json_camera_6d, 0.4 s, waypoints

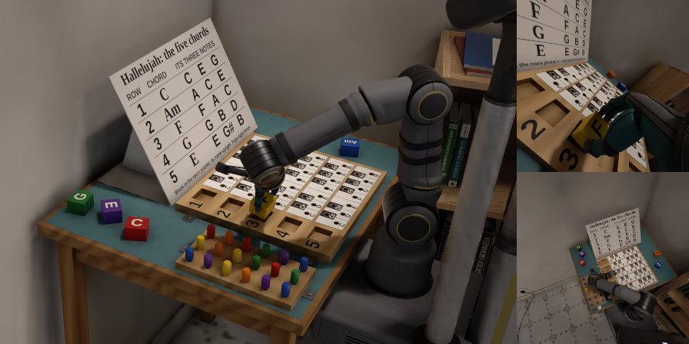R 14 54 1548, -14 73 67, 44 -56 70, 39, tips 13 10 105, 20 62 105, 5 61 105. Base. Camera 918, 7 -85 -52
{"arm": {"position": [0.014, 0.054, 1.548], "rotation": [-0.888, -0.391, 0.242, 0.438, -0.561, 0.702], "gripper": 0.039, "thumb": [0.013, 0.010, 0.105], "index": [0.020, 0.062, 0.105], "middle": [0.005, 0.061, 0.105]}, "base": [0.000, 0.000, 0.000]}

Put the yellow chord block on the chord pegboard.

{"arm": {"position": [0.013, 0.058, 1.549], "rotation": [-0.889, -0.389, 0.242, 0.437, -0.558, 0.705], "gripper": 0.024, "thumb": [0.015, 0.028, 0.102], "index": [0.019, 0.054, 0.103], "middle": [0.005, 0.053, 0.102]}, "base": [0.000, 0.000, 0.000]}
